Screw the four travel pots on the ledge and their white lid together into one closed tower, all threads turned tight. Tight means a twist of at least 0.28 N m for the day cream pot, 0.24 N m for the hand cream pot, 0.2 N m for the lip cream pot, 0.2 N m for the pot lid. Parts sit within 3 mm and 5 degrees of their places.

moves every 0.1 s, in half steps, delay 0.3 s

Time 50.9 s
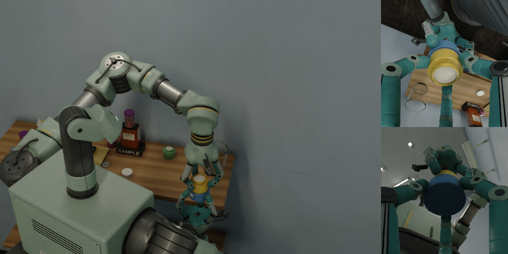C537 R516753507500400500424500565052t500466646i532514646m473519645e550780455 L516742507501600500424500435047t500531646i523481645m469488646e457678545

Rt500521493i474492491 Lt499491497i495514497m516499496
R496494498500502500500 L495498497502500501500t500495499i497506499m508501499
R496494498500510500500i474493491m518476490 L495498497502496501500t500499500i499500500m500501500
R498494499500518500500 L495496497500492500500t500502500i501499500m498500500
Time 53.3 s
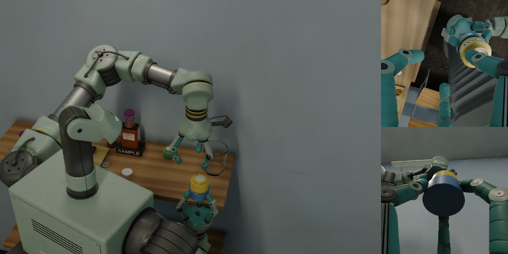C537 R516753507500400500596500530052t500466646i529516646m469516646e526798439 L512733523500600500573500431067t500542647i536479646m464479647e447676550

R498498499500604500500e476504504 L475524581500378500500
R498498499500604500500t499522492i481484491m525485489e494500504 L473528585500378500500
R498498499500604500500e498500504 L474532588500380500500
R499498497500604500500e504498504 L472536591502380501500
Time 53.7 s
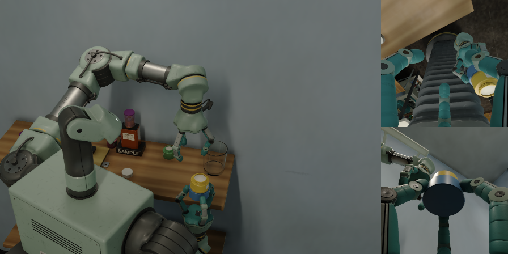C537 R516753507500400500595500469052t500466646i529516646m469516646e516801438 L508736535500600500600500495067t500542647i536479646m464479647e441681556

R499496497500604500500e504498504 L472540593502378501500
R499496497501604498500e501498503 L470544597502378501500
R497496496501604498500e502498505 L469548598500378500500
R496498498500604500500e500500504 L468554600500380500500
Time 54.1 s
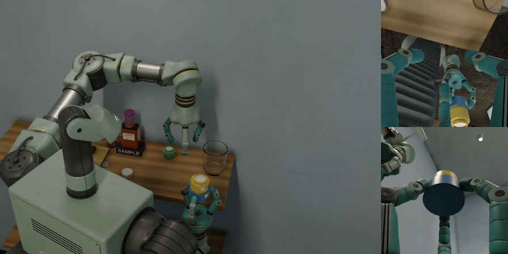C537 R516753508501400500560500420052t500466646i530515646m470517646e515801438 L504741551500600500578500562068t500542647i536479646m464479647e435687561

R498498499500604500500e500500504 L469560603500378500500
R499496497500606500500t499522492i480487491m523482489e500500504 L470568601502380501500
R499496497500606500500e500498504 L470576601502378501500
R499496497500606500500e503498504 L472582593502390501500
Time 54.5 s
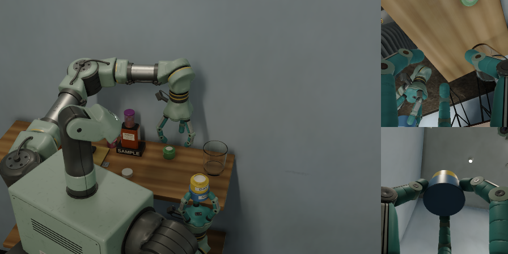C537 R516753507500400500503500400052t500466646i530515646m470518646e516801438 L499750568500600499518501598068t500542647i536479646m464479647e429696565

R499498497500604500500e502498505 L475588581502408501500
R501498498500596500500e504498504 L481584560502436501500
R499496497500578500500e502498505 L488572537
R499496497500554500500 L494550517
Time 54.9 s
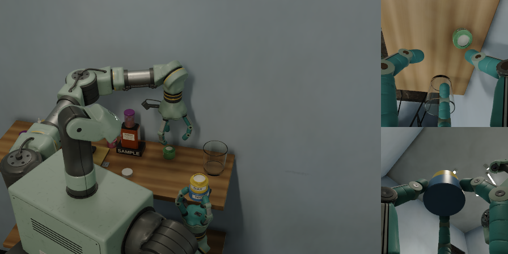C537 R516753508500400500444500417052t500466646i530516646m470517646e516801438 L494763585500600499450501587068t500542647i536479646m464479647e426706567

R499496497500530500500
Re504498506 L498508499
hold
hold
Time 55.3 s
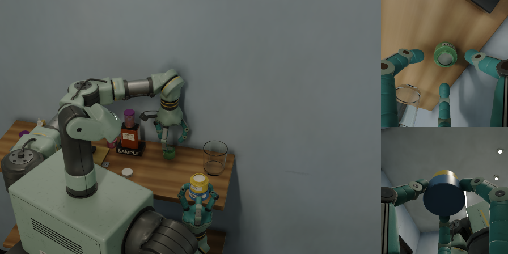C537 R516753508500400500412500453052t500466646i530516646m470517646e516801438 L491776594499600499428500569068t500542647i536479646m464479647e426715567

hold
hold
hold
L500496496
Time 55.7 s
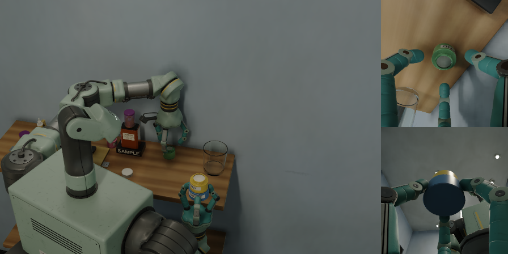C537 R516753508500400500409499458052t500466646i530516646m470517646e516801438 L491777594500600500428500569068t500542647i536479646m464479647e426716567

L500494496
hold
Rt499522492i479487492m523482489
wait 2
L498512495t500495500i496502500m504502500
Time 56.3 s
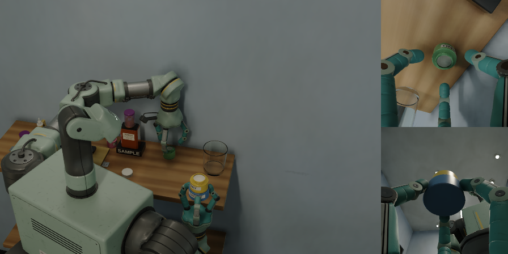C537 R516753508500400500409499458052t500466646i530516646m470517646e516801438 L491777594500600500428500569068t500542647i536479646m464479647e426716567

L498528495
L497540496t500495500i496502500m504503500
L499540497t500495500i496502500m504503500
L499532497t500495500i496503500m504503500
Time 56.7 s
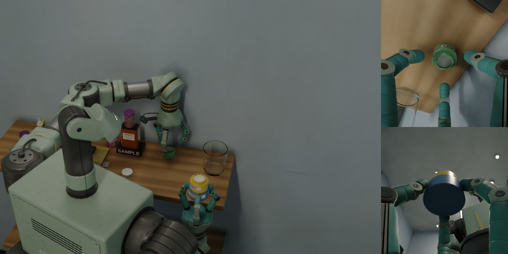C537 R516753508500400500409499458052t500466646i530516646m470517646e516801438 L492778594500600500428500570064t500539647i535480646m465480647e426716567

L499522497t500495500i496503500m505502500
L499512497t500495500i496502500m505502500
Lt500495500i496502500m505502500
Lt500495500i496502500m504503500
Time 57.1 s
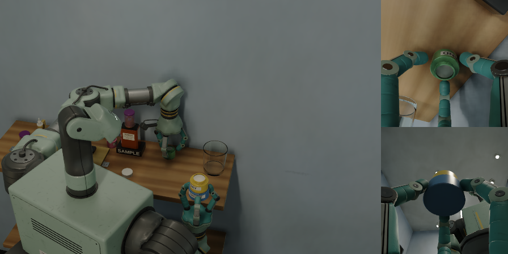C537 R516753508500400500409499458052t500466646i530516646m470517646e516801438 L491785594500600500428500569052t500533647i530483646m470483647e426720567

Lt500499500i496502500m500501500
L499492497t500501500i496502500
L499484497t500497499i498501499m504502499
L499466497t500492498i495503498m509505497
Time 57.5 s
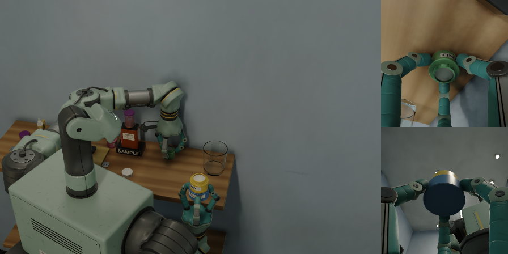C537 R516753508500400500409499458052t500466646i530516646m470517646e516801438 L491786594500600500428500569042t500528647i526485646m474485647e427722567

L498446495t500489496i492505496m513507495
L503418481500496500500i490506496m512508495
L508394462500494500500t500491497
L517380435500492500500
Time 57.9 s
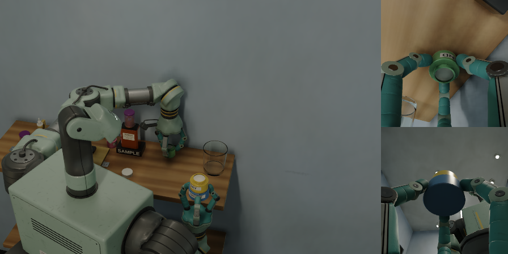C537 R516753508500400500409499458052t500466646i530516646m470517646e516801438 L492783594500600500428500569040t500527647i524486646m475485647e427720567

L525378410500490500500
L530386390500488500500
L532394377500486500500
L533402371500486500500
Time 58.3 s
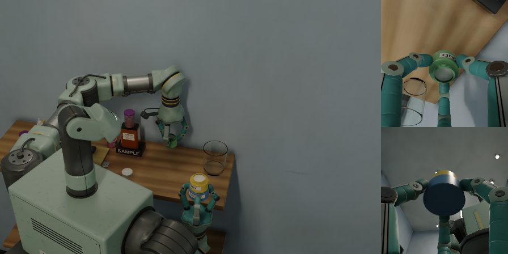C537 R516753508500400500409500458052t500466646i530516646m470517646e516801438 L493766587500600500426500567040t500527646i524486646m475485646e426711567

L535408368500486500500
L536414364499486502500
L538418360497486501500
L537424358497486501500e569466465
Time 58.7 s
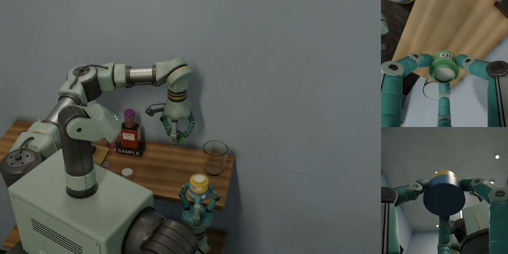C537 R516753508500400500409499458052t500466646i530516646m470517646e516801438 L499748567500600500421500561040t500527646i524486646m475485646e429701566

L538428356498486499500e576470460
L539434354500488500500
L537442353500488500500
R499498497 L535456357500486500500
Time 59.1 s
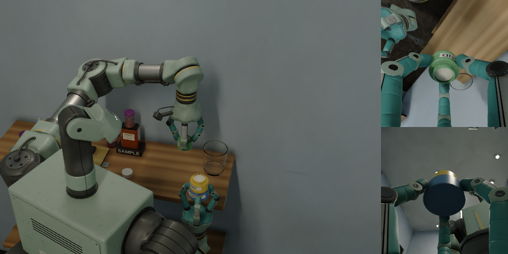C537 R516753508501400500409499458052t500466646i530516646m470517646e516801438 L506735544500600500416500554040t500527646i524486646m476485646e438693561

L535470368500486500500
L527494395498488499500
L518512428498492499500
L506516461
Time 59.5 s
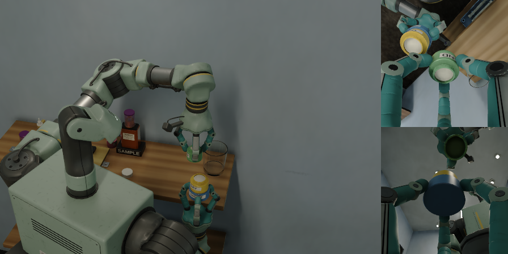C537 R516753507501400500409499458052t500466646i530516646m470517646e516801438 L513726519500600500412500547040t500527646i524486646m476485646e452687552

hold
hold
hold
hold
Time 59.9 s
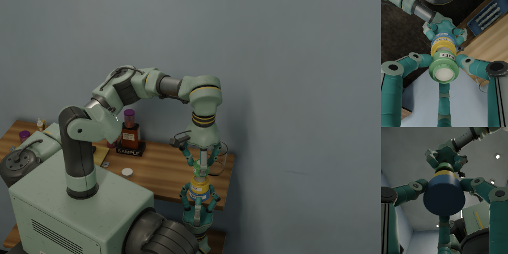C537 R517753507501400500409499458052t500466646i530516646m470517646e516801438 L516727507500600500410500543040t500527646i524486646m476485646e461689546

hold
hold
L497498501
L496498503
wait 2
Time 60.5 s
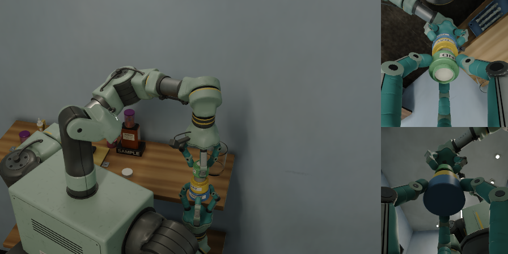C537 R516753507501400500409499458052t500466646i530516646m470517646e516801438 L516727507500600500410500543040t500527646i524486646m476485646e462689546

hold
L495512497t500489496i488508495m513509495
L495524497t500483493i480512490m521514490
L495530497t500480491i477514488m524515487
L495526497
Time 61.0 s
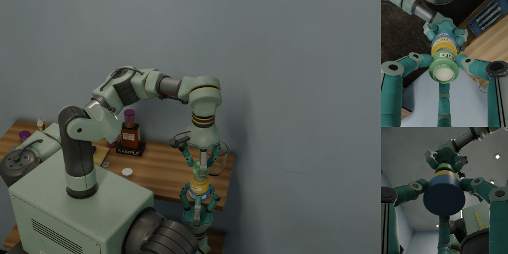C537 R516753507501400500409499458052t500466646i530516646m470517646e516801438 L516728508500600500410500543040t500527646i524486646m476485646e462689546

L496520498
R496496498501496498500 L496514498500504500500m523515488
R496496498501474498500 L496508498500524500500
R498496499500448500500 L496502498500552500500
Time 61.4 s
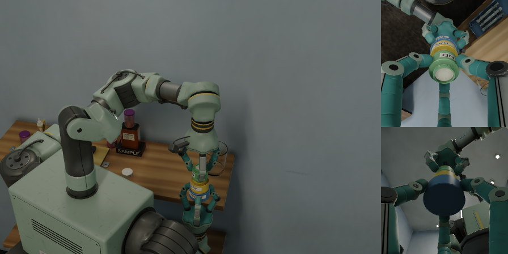C537 R516753507501400500409499458052t500466646i530516646m470517646e516801438 L516732507500600500410500543038t500526646i524486646m476486646e462693547

R498494499500414500500 L498500499500586500500
R498494499500390500500 L498500499500610500500e494482499
R498494499500376500500t499522492i479487491m522481489 L498502499500626500500
R498494499500372500500e578468523 L500502500500632500500
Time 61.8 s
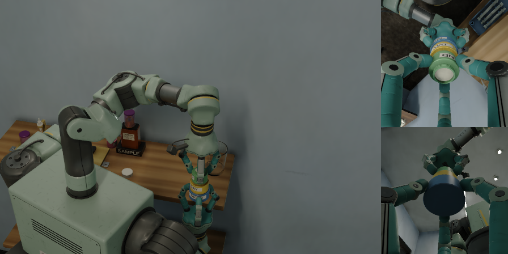C537 R516753507500400500415500447052t500466646i530516646m470517646e518800438 L516734507500600500415500553038t500526646i523486646m476486646e461693547

R498494499500370500500 L500500500500634500500
R498492499501370498500 L498500499500632500500
R496494498501370498500e563458536 L498500499500632500500
R498494499500370500500 L498500499500632500500
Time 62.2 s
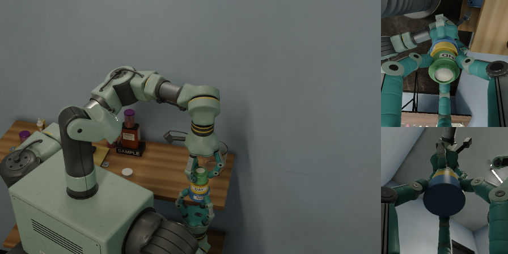C537 R516753507501400500467499405052t500466646i529516646m470517646e529797440 L516734507500600500467500595038t500526646i523486646m476486646e460689547

R498494499500368500500 L497500501500634500500
R498494499500368500500e547458541 L497502501500634500500e495486497
R498494499502370501500 L496500500500634500500
R498494499502370501500 L496500500500634500500t500481492m524514488
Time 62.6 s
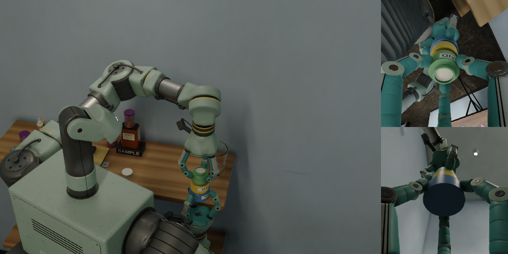C537 R516753507500400501542500409052t500466646i529516646m470517646e540790444 L517734508500600500542500591038t500526646i523486646m476486646e459684546

R498494499500370500500 L496500500500632500500
R498494499500370500500e517476524 L494500499500632500500
R498494499500370500500e505492512 L494500499500632500500
R496494498502370501500e498500504 L494500499500634500500
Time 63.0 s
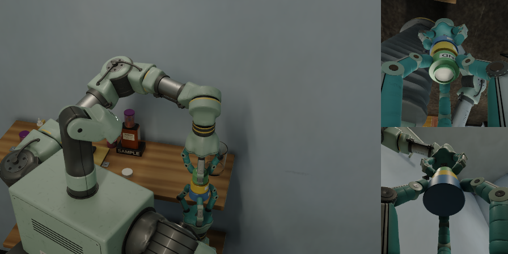C537 R516753507500400500594500465052t500466646i529516646m470516646e547784451 L517734508500600501594500535038t500526646i523486646m476486646e458681545

R496494498500368500500e498500504 L494500499500634500500
R498494499499368502500e500498504 L494500499500634500500
R498494499499368502500i480487492m522483490e500496504 L496500500500632500500
R498496499499368502500e498500504 L496502500500632500500
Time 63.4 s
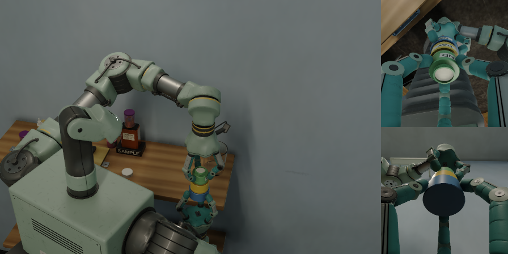C537 R516753507499400500592500540052t500466646i529516646m470516646e550781453 L517734508500600500592500460038t500526646i523486646m476486646e457678545

R496494498500368500500e499498506 L494502499500632500500
R496494498500368500500e498500504 L494502499500634500500i478515488m524513488
R496494498500368500500e500500504 L494500499500634500500
R498494499499370502500e499500502 L496500500501632498500
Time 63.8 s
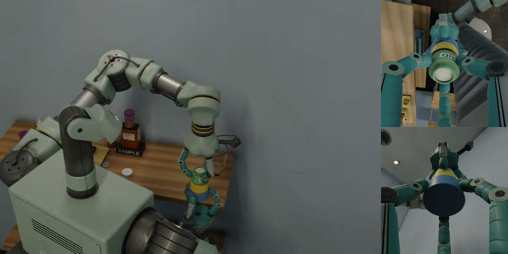C537 R516753507500400500538500593052t500466646i529516646m470517646e550781454 L516735508500600500538500407038t500526646i523486646m476486646e456676544

R498494499499380502500e500500504 L496500500501622498500
R496494498500392500500e502496505 L496500500501608498500
R496496498500414500500 L496500500502586501500
R496494498500436500500t499522492m523482489 L496500500502564501500
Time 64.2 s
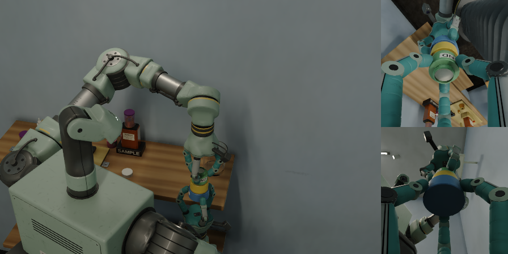C537 R516753507500400500463500593052t500466646i529516646m470517646e549781454 L516735507500600499462499407038t500526646i524486646m476486646e456674544

R498494499500462500500 L496500500502540501500
hold
Li481517489m526511487
Rt499522492i477490492m520479489 L496500498
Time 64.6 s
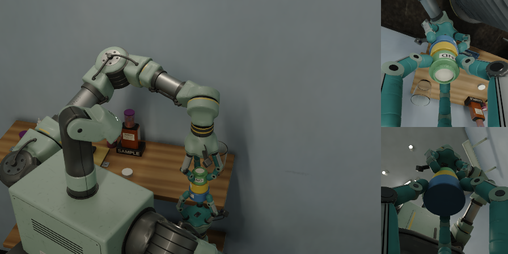C537 R516753507500400500420500560052t500466646i531515646m471518646e550780455 L516735507500600500420500440038t500526646i523486645m475487646e455673543

R496496498500498500500 L496500498500502500500m527510488
hold
R496494498500494500500i476491491m520478489 L496500500500506500500
R498494499500486500500 L496500500500514500500i482518489m528509487
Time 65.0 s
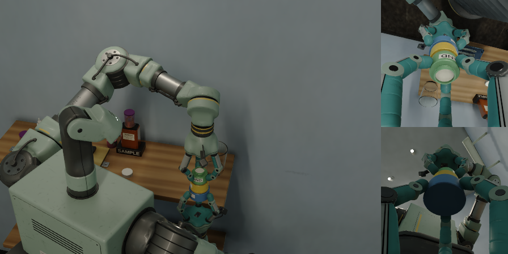C537 R516753507500400500416500554052t500466646i532514646m472519646e550779455 L516735507500600500415500447038t500526646i522485645m474488646e455673543

R498494499500482500500i476492491m519477489 L496500500500518500500
hold
Rm518477490
hold
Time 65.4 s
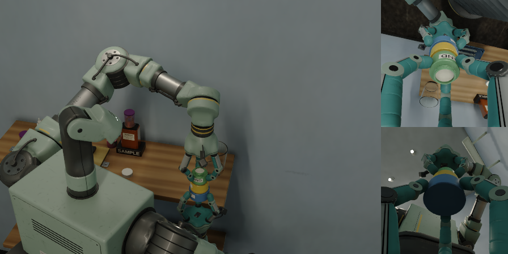C537 R516753507500400500415500552052t500466646i531514646m472519646e551779455 L516735507500600500414500449038t500526646i522485645m474487646e455673543

Ri476493492 Lt499481492i483519489m528509487
hold
hold
hold
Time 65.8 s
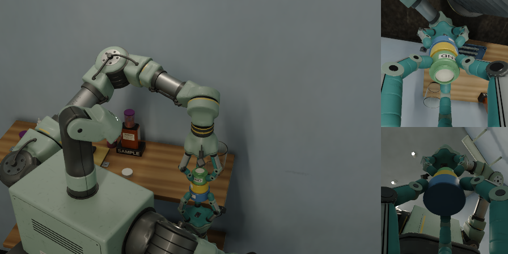C537 R516753507500400500412500548052t500466646i531514646m472518646e551779456 L516735508500600500412500453038t500526646i522485645m474487646e455673543

R496494500i476494492m517476490 Lt499481492m529508487
R494492499
hold
Lt499481492i484520490m529507487
hold
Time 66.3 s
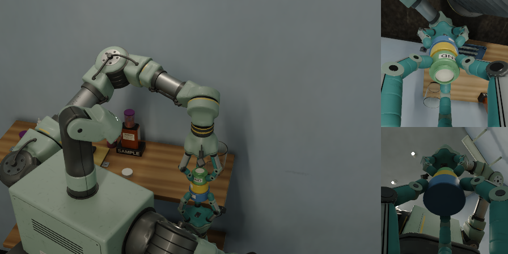C537 R516753507500400500412500548052t500466646i531515646m471518646e551779456 L516735508500600500412500453038t500526646i522485645m475487646e455673543

hold
R497494501501488498500m518475489 L498500499500512500500
R497494501501480498500 L498500499500518500500
Ri475495491 L496500498501518498500
R496494498500488500500 Lt499481492i485522490m531505487
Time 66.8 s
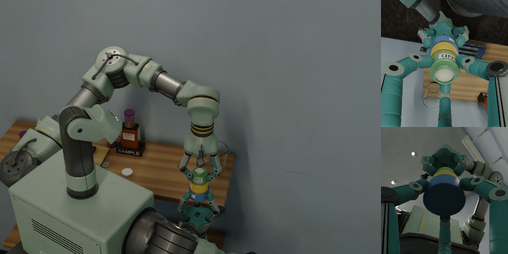C537 R516753507500400500412500548052t500466646i531515646m471518646e551779456 L516735508500600500412500453038t500526646i522485645m475487646e455673543

hold
L496500498500506500500t499481492i488523490m533503486
hold
Lt499481492i488524490
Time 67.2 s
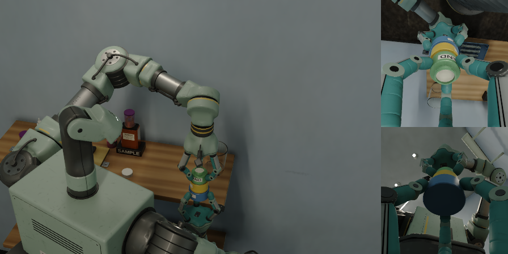C537 R516753508500400500409500542052t500466646i531514646m472518646e551778457 L516735507500600500409500459038t500526646i520484645m473488646e455673543

R498494499502500501500i474497491m516474489 L498500499500504500500t499490496i492511495m517504494
R496494498502508501500 L496500498500498500500t500499500i499500500m500501500
R496494498500514500500 L496498498500494500500t500501500i501500500m499499500
R496494498500518500500 L496498500500492500500t500503500i504500500m500497500
R496494498501532498500i480490493m523480489 L497494501500486500500t500503500i505500500m499496500
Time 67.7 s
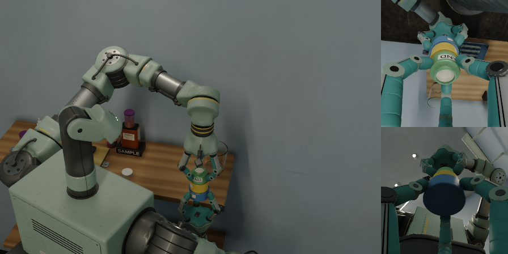C537 R516753508500400500410500543052t500466646i531515646m471518646e551778456 L516735507500600500409500459039t500527646i520484645m473489647e455673543

R496496498501552498500i484487494m526484489 L497490501501476498500t500508500i508497501m495494500
R498496499501570498500i486485494m528486489 L497484501501474498500t500509500i509497501m496495500
R498496499500582500500 L496478498500482500500t500508500i508499501m498496500
R498498499500586500500i486485493m529486489 L496472498500480500500t500503500m500497500
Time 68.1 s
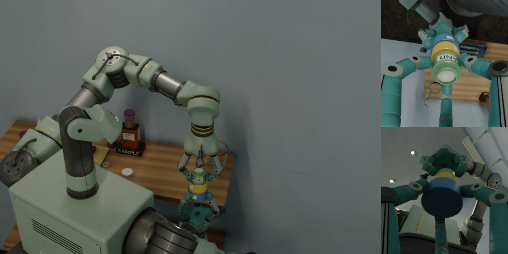C537 R516753508500400500415500553053t500466646i522521644m463511646e551779456 L516735507500600499411500454045t500531646i522483645m470487647e455673543

R496498498500588500500t499522492i485484493m530486488 L496466498502468501500t500499500i503500501
R496498498500586500500 L491464504502442501500
R496496500500586500500 L485464513502414501500t500499500i501500500
R497496501500586500500 L478466522502394501500e479490510
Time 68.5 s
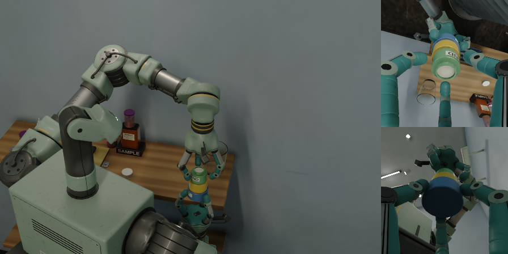C537 R516752508500400500446500584053t500466646i524520645m464513647e548783452 L516732508500600500418500443060t500540647i531481646m467482647e455671542

R497496501500588500500t499522492i483484491m528485488 L473468531501384503500e475494514
R498498499500588500500 L467468539501380503500e469494518
R498498499500588500500 L463470544500380504500e463494520
R496496498500586500500 L458470548500380504500e457494523
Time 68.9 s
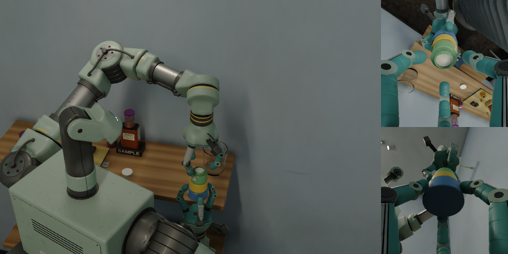C537 R516752507500400500495500600052t500466646i526518646m467515647e544788447 L514726509499600501450500413060t500538647i533481647m467481647e453668542

R496496498500586500500 L454470551500380504500
R496496498500586500500 L452470556500378504500
R498498499500586500500 L447470561499378502500
R498498499500586500500 L445472566499380502500
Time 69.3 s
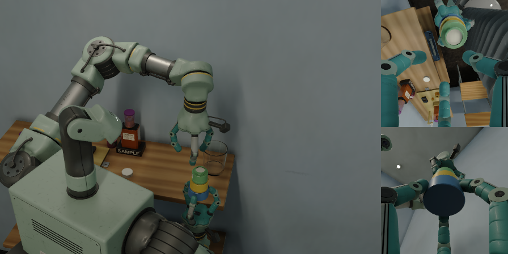C537 R516752508500400500545500589052t500466646i529517646m469516646e538792443 L509721517497600499518500402060t500538647i533481646m467481647e446666545

R498498499498586499500 L440472571499380502500
R496496498498588499500 L438474576496380503500
R496496498500588500500 L434474579497380501500
R498496499500588500500 L430476583497380501500
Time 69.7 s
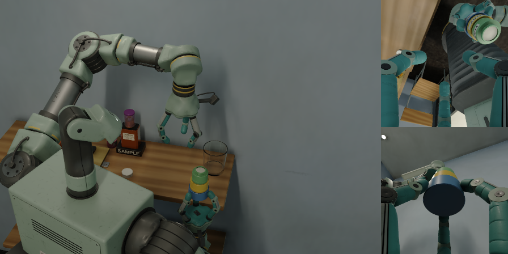C537 R516752507500400500583500556052t500466646i529517646m469516646e530796440 L501717527497600496578500438060t500538647i533481646m467481647e436666550

R498498499500586500500t499522492i481485491m526484488 L427480589497380501500
R499498497500586500500e458510499 L422484593497380501500
R499498497500586500500e472506502 L421488597498380499500
R499496497501586498500e489500504 L417494599498380499500
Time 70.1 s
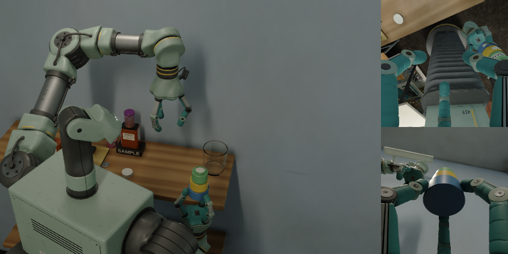C537 R516752508500400500600500507052t500466646i529517646m469516646e522800438 L490713540500600493600500503060t500538647i533481646m467481647e421666555

R499496497500588500500e496500504 L415502603498380499500
R499496497500588500500e502498505 L412512606498380499500
R501498498500588500500e498500504 L411522608499380497500
R501498498500586500500e503500504 L413536607501380498500
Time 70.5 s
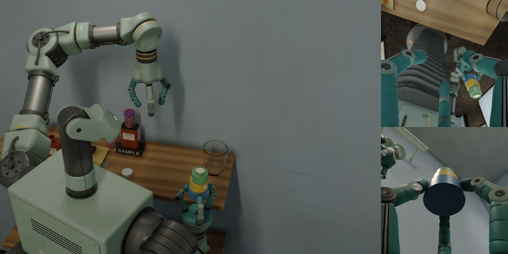C537 R516752508500400500590500457052t500466646i530516646m470517646e516801438 L477711557506600493574500568060t500538647i533481646m467481647e405669558

R501498498500588500500e500500504 L415548603501380498500
R499496497500588500500e503498504 L421562597501380498500
R500496496501588498500e500498504 L426574590501380498500
R500496496501588498500e503498504 L433590581503380499500
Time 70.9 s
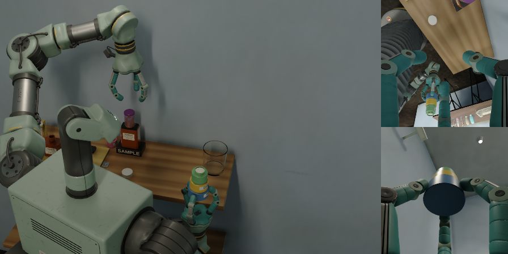C537 R516752508500400500557500418052t500466646i530516646m470517646e516801438 L462714576511599498511501599060t500538647i533481646m467481647e390675560

R502498496500588500500t499521492i479487491e498500504 L442604572503378499500
R501498498500586500500e502500505 L450614560504390497500
R501498498500586500500e498500504 L459622551504408497500
R501496498500588500500e502498505 L467630539503436499500
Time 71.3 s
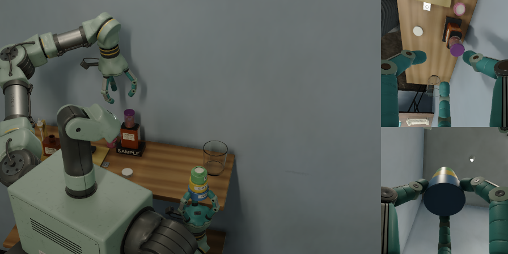C537 R516752508500400500509500400052t500466646i530516646m470517646e516801438 L449727593510599506444501583060t500538647i533481646m467481647e380685562

R500496496500588500500e500500504 L474636530e488584510
R500496496500588500500e503498504 L481634520502486501500
R500498496500588500500e500500504 L488626512
R502498496500580500500e502498505 L493606505
